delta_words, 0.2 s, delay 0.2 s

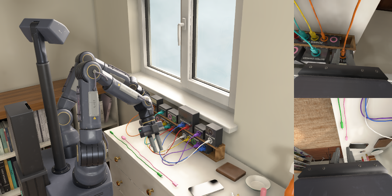R 21 777 1231, 29 84 -46, 85 0 53, 21. L -10 812 1785, 46 83 30, -55 0 84, 18. Base. Camera 927, -2 39 92, 100 4 0

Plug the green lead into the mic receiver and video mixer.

R down 12 L left 8 up 13 near 5 tipaway 0
